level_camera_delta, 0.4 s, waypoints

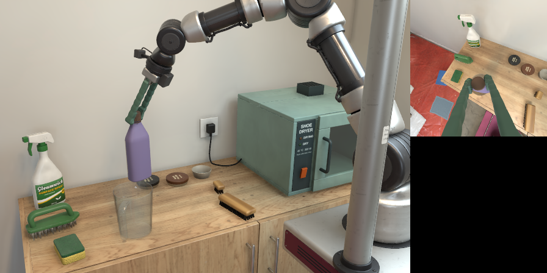R -199 344 1109, -44 87 21, 43 1 90, 28. Camera 719, 0 34 94, 100 0 0

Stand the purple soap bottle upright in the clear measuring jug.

R480513492501498501472
